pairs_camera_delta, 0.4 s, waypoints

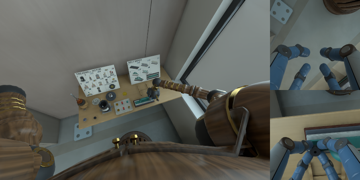R 193 82 1035, 0 53 85, -84 -46 28, 21, tips 0 -20 178, 21 -1 178, 1 21 179, -20 0 178. L -576 514 416, 0 53 85, 98 -15 9, 40, tips 0 30 179, 30 0 179, 0 -29 179, -30 0 179. Base. Head -10 58. Camera 1799, 0 -53 -85

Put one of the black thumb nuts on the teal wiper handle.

R: position x=+0 y=+0 z=+0 rotation rx=-0.1 ry=+2.5 rz=+4.0 grip=-11 thumb thumb_x=+0 thumb_y=+2 thumb_z=-1 index index_x=-4 index_y=+2 index_z=-2 middle middle_x=+0 middle_y=-4 middle_z=-2 ring ring_x=+4 ring_y=+0 ring_z=-2 | L: position x=+0 y=+0 z=+0 grip=+1 thumb thumb_x=+0 thumb_y=+0 thumb_z=+0 index index_x=+0 index_y=+0 index_z=+0 middle middle_x=+0 middle_y=+0 middle_z=+0 ring ring_x=+0 ring_y=+0 ring_z=+0
